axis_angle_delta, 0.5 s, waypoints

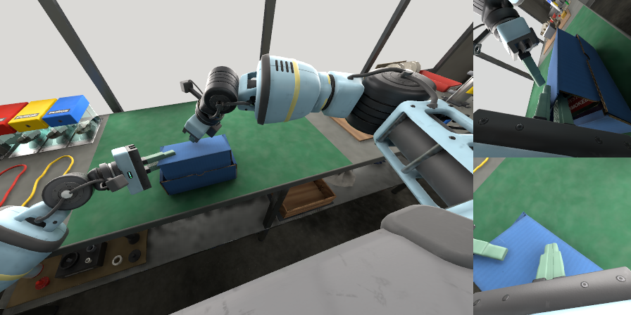R 610 -8 891, 38 41 -83, 74 -67 1, 0. L 554 63 888, 37 -91 -20, -37 6 -93, 8. Base. Camera 215 -24 1221, 63 -20 -75, -30 -95 0

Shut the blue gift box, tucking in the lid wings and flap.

right position: -0.3 0.0 -1.0; rotation: -0.34 -0.09 -0.94 0.2
left position: 0.0 0.0 -0.1; rotation: 0.82 0.57 0.00 0.4; gripper: 0.0
base: 0.0 0.0 0.0
